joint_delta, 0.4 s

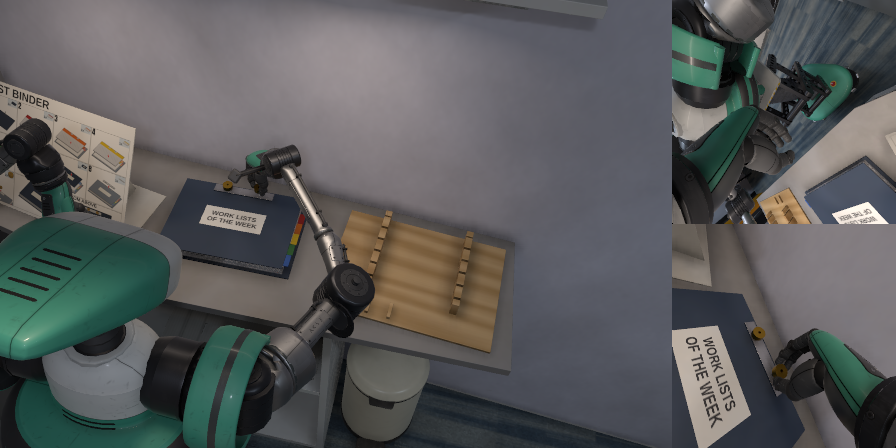R joints 81 26 -65 74 68 -62 2, 653 -38 927, 4 4 -100, 75 66 5, 16, tips 14 30 124, 24 61 126, 6 61 125, -10 43 56, -22 42 51. L joints 75 59 -27 130 132 -112 -110, 300 167 1099, 38 -43 -82, 91 2 41, 12, tips 15 -33 124, 21 -60 125, 4 -60 125, -12 -61 122, -27 -63 109. Torso joints 218. Base. Camera -311 -416 2050, 62 12 -77, 24 -97 5

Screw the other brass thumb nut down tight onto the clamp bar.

R494500499498497506498486t503518494i498490497m500494498r499500500l501499500 L500500500500500500500499t500500500i500500501m500500500r500499500l500500500 B500500500
